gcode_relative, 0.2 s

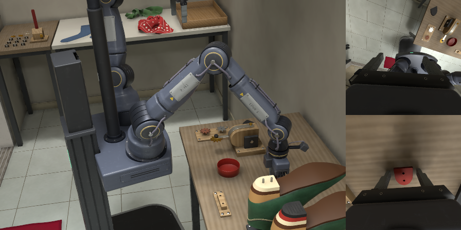R 439 -461 14, 0 0 -100, -25 -97 0, 72. L 340 164 465, 0 0 -100, 0 -100 0, 110. Base. Camera -251 -1455 990, 27 82 -50, 94 -35 -7

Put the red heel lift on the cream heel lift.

T1 G91 G1 X-0.3 Y0.1 Z-0.1 A-0.1 B-0.1 C-0.1 S31.8
